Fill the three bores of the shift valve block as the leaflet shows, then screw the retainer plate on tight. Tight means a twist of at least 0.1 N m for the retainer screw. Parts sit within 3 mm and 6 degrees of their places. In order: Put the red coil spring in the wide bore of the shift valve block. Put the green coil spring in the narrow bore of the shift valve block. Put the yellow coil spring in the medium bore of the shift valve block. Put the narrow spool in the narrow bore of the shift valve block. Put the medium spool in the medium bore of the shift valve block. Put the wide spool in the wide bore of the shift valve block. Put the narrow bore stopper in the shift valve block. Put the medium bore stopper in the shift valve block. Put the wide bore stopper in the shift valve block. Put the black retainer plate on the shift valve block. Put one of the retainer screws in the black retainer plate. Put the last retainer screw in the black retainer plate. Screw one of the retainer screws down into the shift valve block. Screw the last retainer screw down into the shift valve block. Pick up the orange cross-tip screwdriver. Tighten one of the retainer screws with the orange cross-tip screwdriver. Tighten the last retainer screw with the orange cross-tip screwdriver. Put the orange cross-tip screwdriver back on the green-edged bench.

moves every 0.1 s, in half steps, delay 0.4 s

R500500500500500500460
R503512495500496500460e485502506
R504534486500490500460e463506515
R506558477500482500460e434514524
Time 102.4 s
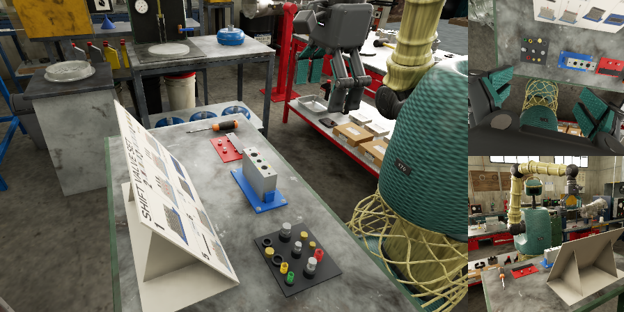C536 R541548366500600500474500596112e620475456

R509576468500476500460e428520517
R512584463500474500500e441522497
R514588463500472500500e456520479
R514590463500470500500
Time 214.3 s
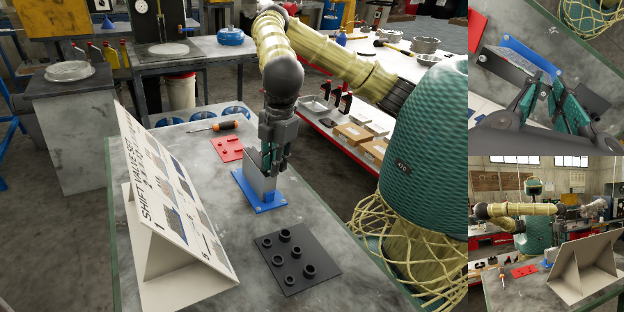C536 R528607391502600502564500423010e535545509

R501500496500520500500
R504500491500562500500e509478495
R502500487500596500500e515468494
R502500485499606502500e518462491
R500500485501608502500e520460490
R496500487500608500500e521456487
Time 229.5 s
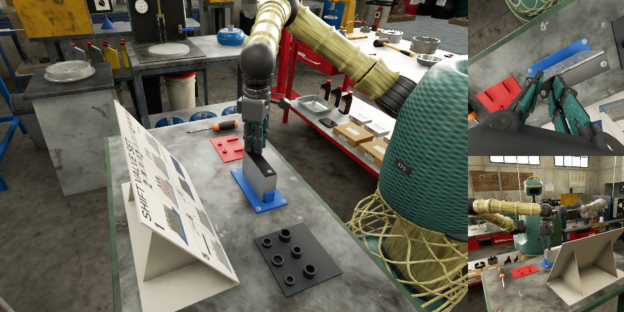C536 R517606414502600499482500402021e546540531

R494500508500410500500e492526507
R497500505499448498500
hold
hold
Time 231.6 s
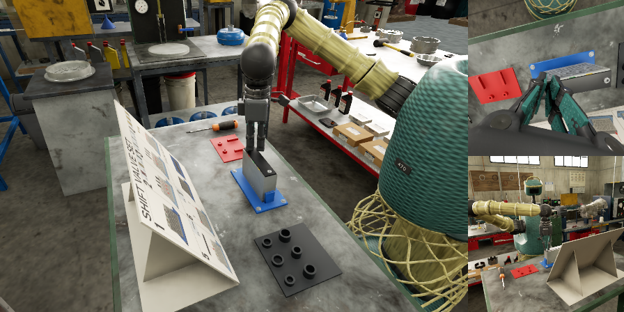C536 R517606414502600499469499405009e546539531

R488500493501612502500e522456481
R486500496499612502500e523454481
R487500500499612502500e526454482
R488500501501612502500e529452477
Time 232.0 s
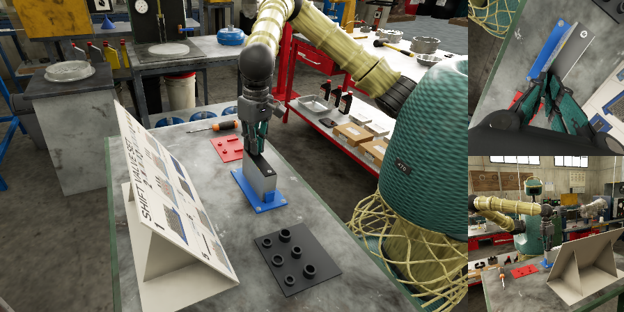C536 R515606412501600497410500457009e550530527

R489500505501612502500e532450474
R490500507501610502500e533448471
R492500509500610500500e537448468
R495500510500612500500e540446465
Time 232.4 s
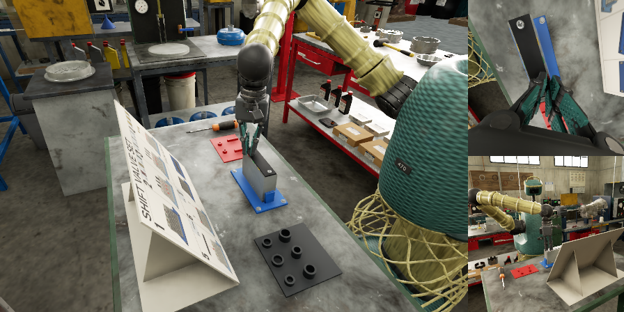C536 R513606412498600497408499539009e555520523

R497498511501612502500e541446463
R500498513502612501500e544444458
R503498512502612499500e546444451
R505498511502612499500e551444446
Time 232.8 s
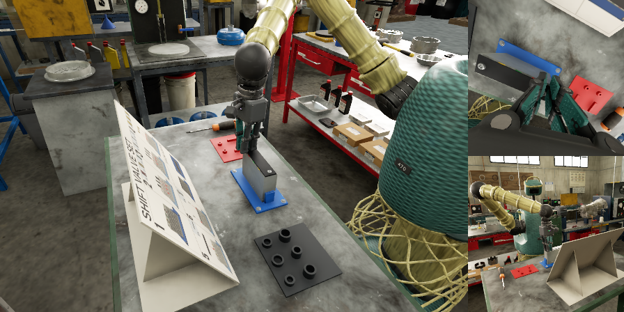C536 R511607414497600499467500594009e563509517

R509498510500610500500e553444441
R511498509501610502500e554448436
R512498507502612499500e554450430
R514498504502612499500e555456424
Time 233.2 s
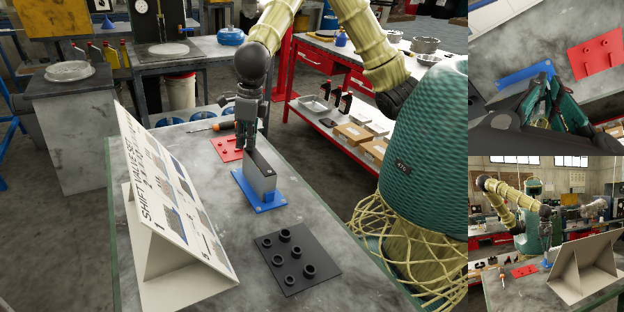C536 R511607417497600501548500588009e573498507

R515498500502610499500e557458419
R514498498500610500500e556464415
R513500496500612500500e557468410
R513500494500608500500e555476409
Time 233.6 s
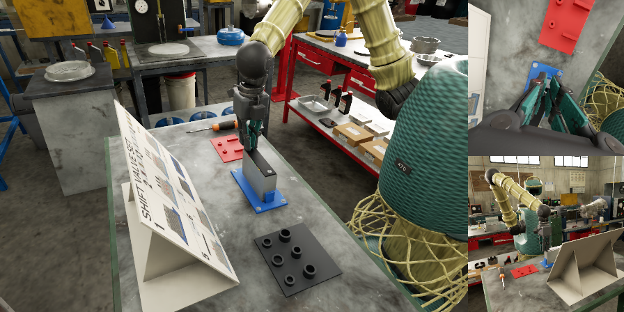C536 R513607419499600502597500523009e584487493

R508498493502574499500e537486435
R503498497502530499500e514494471
hold
hold
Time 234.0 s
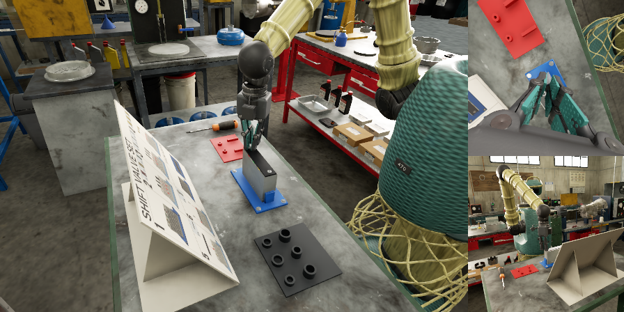C536 R516607418501600501583500444009e596481475

R502500499500498500514
R502500499500498500510
hold
hold
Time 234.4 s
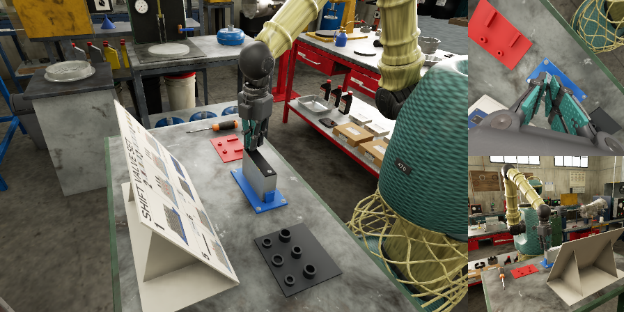C536 R516607418502600502575500433009e598480471

R500500500500498500500
R496500501500462500500
R491498505500418500500e460516568
R487498506500394500500e445526591
R487498504500388500500e442534592
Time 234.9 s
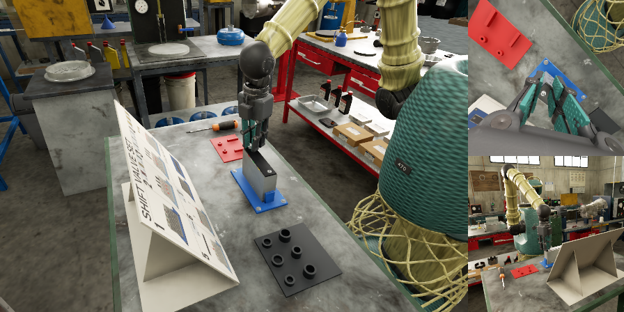C536 R516607418502600502575500434020e598480471

R487500500500386500500e441540584
R486498496502386499500e442544580
R488500493500388500500e440548574
R489502491499388498500e443552569
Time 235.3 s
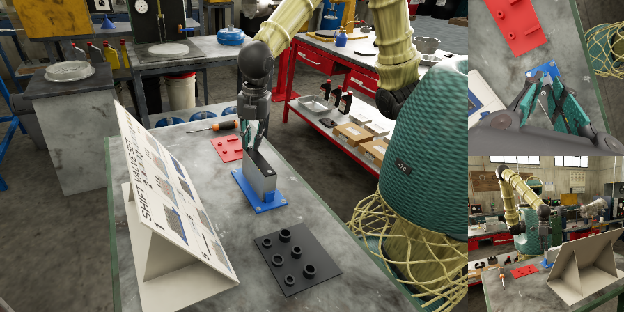C536 R514606419500600503599500489020e588485488

R493500490499386498500e445554560
R494500487500386500500e447556555
R496500487500388500500e450556550
R500502485500388500500e452556543
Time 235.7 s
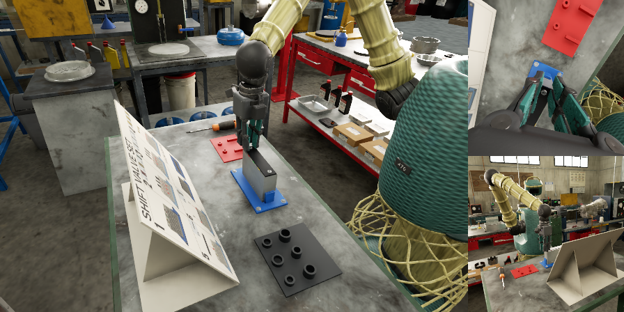C536 R512606418498600502574500567020e575495504

R502500487500386500500e457556540
R505500488499386498500e460554535
R509500487499386498500e461554530
R509502489500386500500e464552527
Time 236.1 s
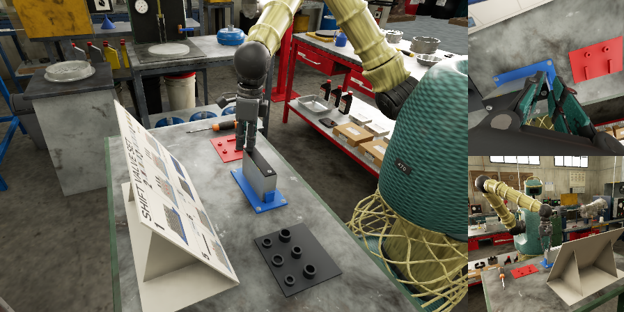C536 R510606415497600500498499600020e565507515

R512502492500388500500e467552524
R515500494499388498500e469550524
R514500498499388498500e473548521
R513500500500390500500e476544517
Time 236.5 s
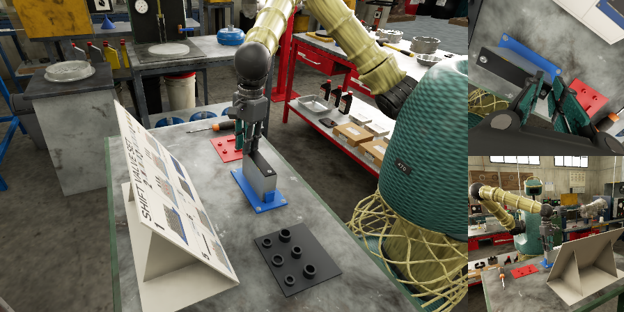C536 R512606412498600498423500564020e557518522

R513500502500392500500e478542517
R514500504502392499500e477542515
R510502507502392499500e480542516
R509502508499392498500e484538515
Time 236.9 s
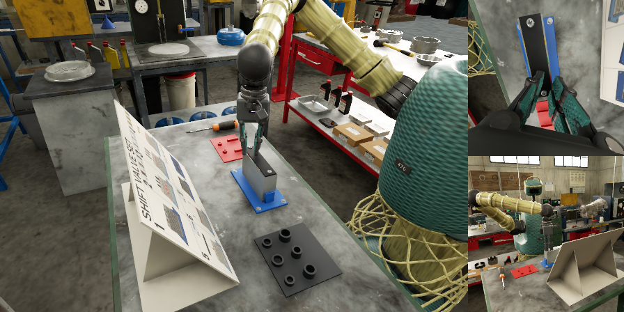C536 R514606412500600497401500485020e551529527

R507500510499392498500e486536515
R504500513500392500500e486538515
R501500512500392500500e487536512
R499500511501394498500e486534510
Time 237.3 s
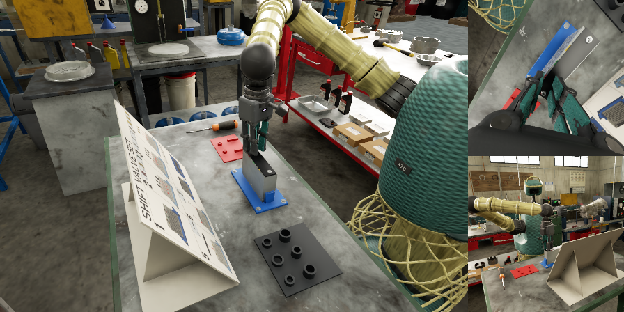C536 R517606413501600499442500418020e546537530

R497502511502396499500e488532508
R493502510500398500500e490530507
R494502508499404498500e490528507
R495502506500440500500e492518502
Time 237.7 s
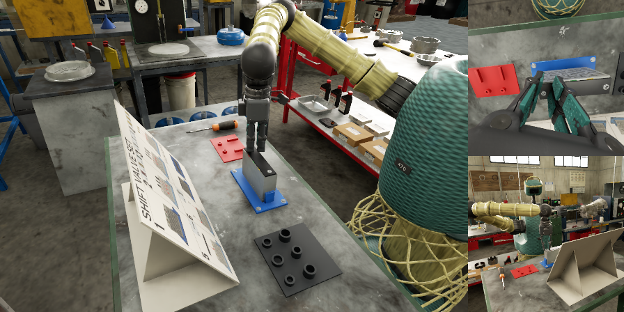C536 R517606416502600500519500402020e544545533

R498500501500478500500
hold
hold
R500500500500502500480
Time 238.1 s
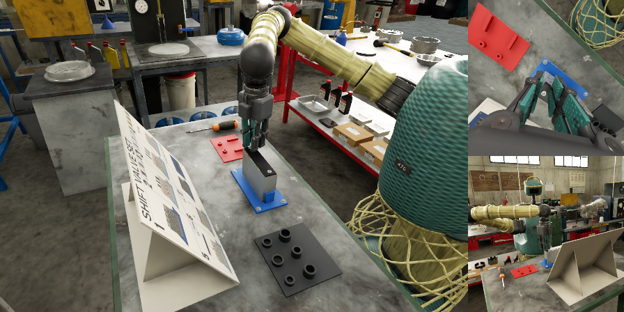C536 R516607418502600502579500439020e542551534

hold
hold
hold
R501500498500506500500
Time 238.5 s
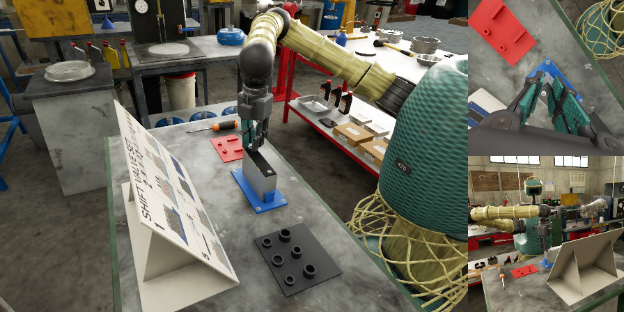C536 R516607418501600502581500442020e542551534

R505500494500542500500
R508500491500580500500e508476493
R507500490501600502500e510472491
R507500488500606500500e512470490
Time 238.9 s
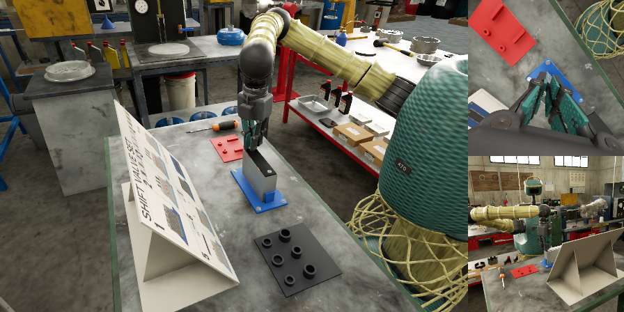C536 R516607418501600502580500440009e542551534

R504500486500606500500e511468488
R500500485500606500500e511468486
R498500486500606500500e513466486
R496500487501608502500e514464485
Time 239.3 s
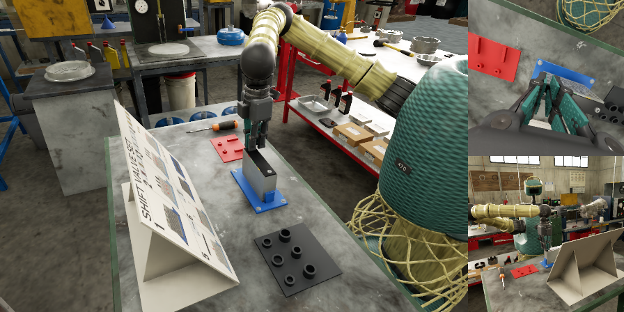C536 R517607416502600500524500403009e544545533

R493500490501608502500e516462485
R491498490500606500500e517460487
R490498493498608501500e518460484
R488498495501610502500e522458483
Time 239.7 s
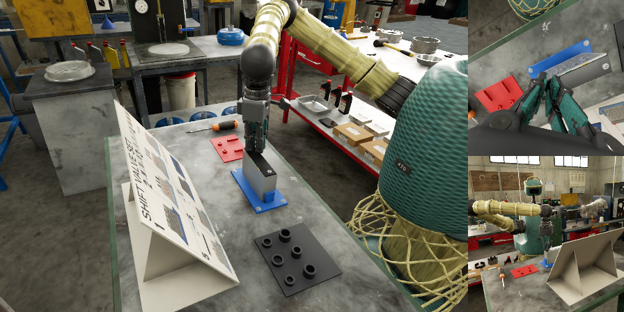C536 R517607413502600499447500415009e547537530

R487498498501612502500e523456481
R487498500501612502500e525452480
R488498503501612502500e529450477
R489498505502612501500e533450476
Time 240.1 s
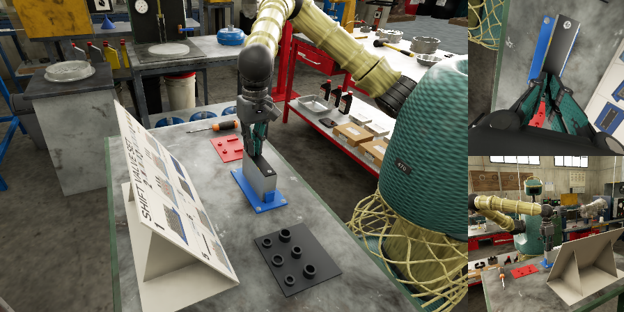C536 R515607412501600497402500480009e550529526

R492498509502612501500e534448473
R493498510501612502500e535446471
R495498512501612502500e539444468
R498498513502612501500e543444462
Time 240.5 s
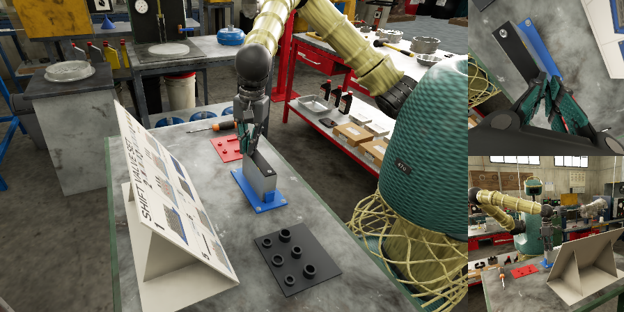C536 R512607412498600498420500560009e556519522

R501498512502612501500e546444457
R504498513502612501500e547444455
R508498512502612499500e549444448
R509498510502612499500e552444443
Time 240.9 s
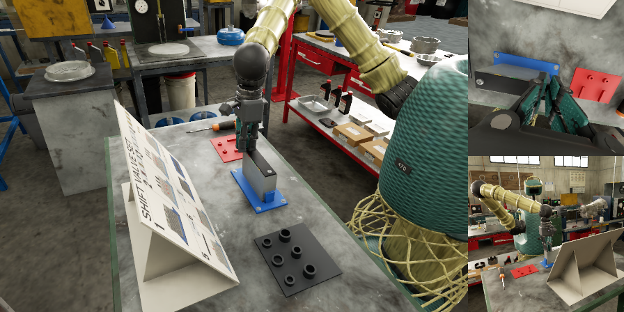C536 R510607415497600499491500600009e564508516

R511498509502612499500e554446436
R514498506502612499500e556448429
R514498504502612499500e557452425
R515498500502612499500e557456419
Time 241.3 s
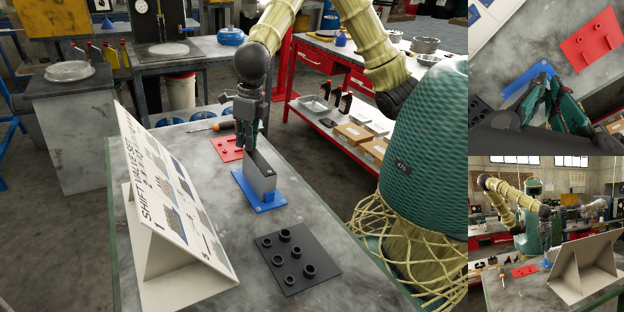C536 R511607418498600502568500573009e575496505

R514498498502612499500e558460414
R515498495502612501500e559466410
R511498495501590502500
R505498496500546500500
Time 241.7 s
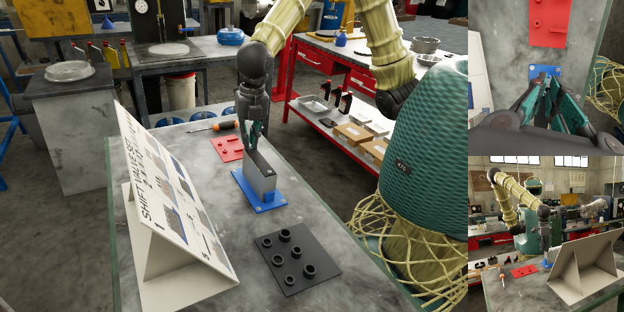C536 R514607419500600502600500498009e587486490

hold
hold
R502498499500500500536
hold
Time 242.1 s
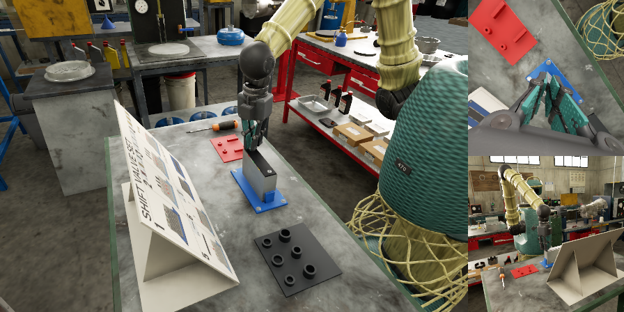C536 R516607418501600502580500440009e596481476

hold
R500500500
hold
hold
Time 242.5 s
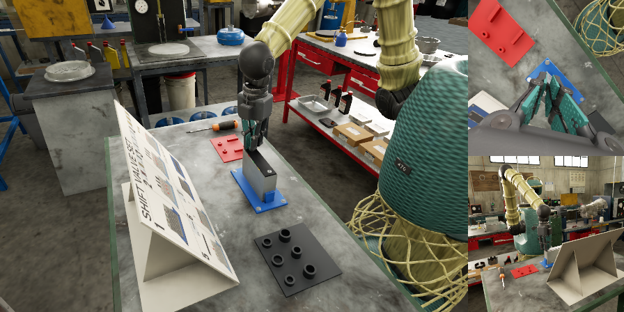C536 R516607418501600502579500439021e596481475

R500498500500498500500
R499488504502492499500e508496493
R496478514504482499500e518492491
R493480531506464498500e505498515
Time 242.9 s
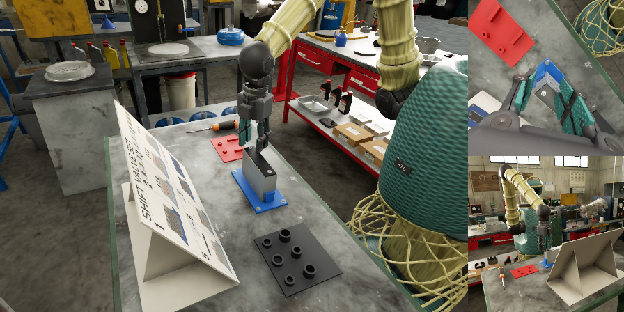C536 R516607418502600502579500439046e596481475

R486492552507448496500e478510559
R478504573511430495500e462518584
R473512585513416496500e463522588
R474516589516410499500e473522585
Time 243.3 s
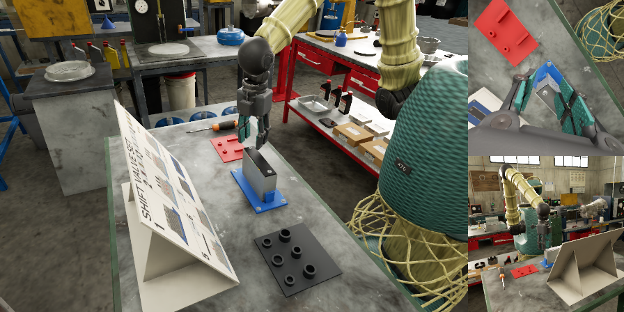C536 R515603421502600505588501452046e598480476

R473518591518406503500e484520586
R471522594516404506500e493520590
R471522594515402508500e502522599
R471522594514402511500e510528612
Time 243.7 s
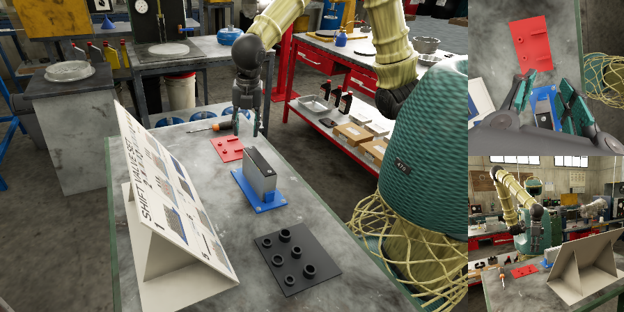C536 R510605439498599514600500509046e590484495

R473522591512404513500e516538625
R474526589510408514500e519550636
R474524583506412515500e524562645
R476524576504418513500e526576645
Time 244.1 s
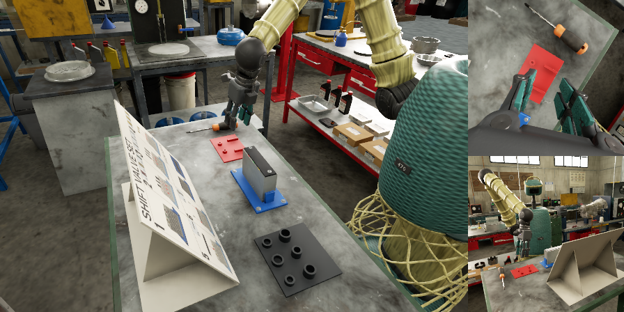C536 R503610459480597517568501573046e590490518

R478522567502426514500e528588640
R484522553501438512500e524586618
R488520539500452508500e519576592
R494512521499472504500
